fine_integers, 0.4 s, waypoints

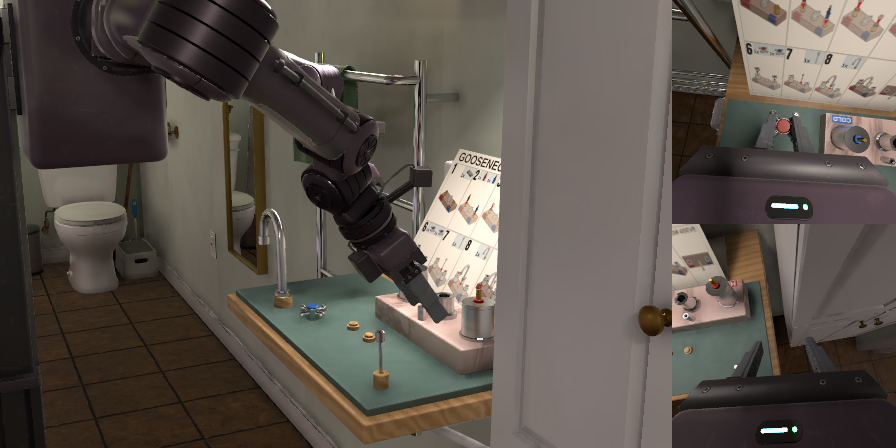R 400 -318 168, 57 -6 -82, -10 -100 0, 61. L 578 151 165, 54 2 -84, 3 -100 -1, 22. Base. Camera -127 -1214 522, 40 89 -23, 91 -41 -1
40045,-31818,16824,29647,-1420,9250,6141,57786,15066,16492,-30024,-429,-8770,2175,0,0,0

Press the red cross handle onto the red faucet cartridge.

40012,-31846,16821,29649,-1415,9256,6141,57378,575,17358,-30629,4867,-8992,0,5,-9,1
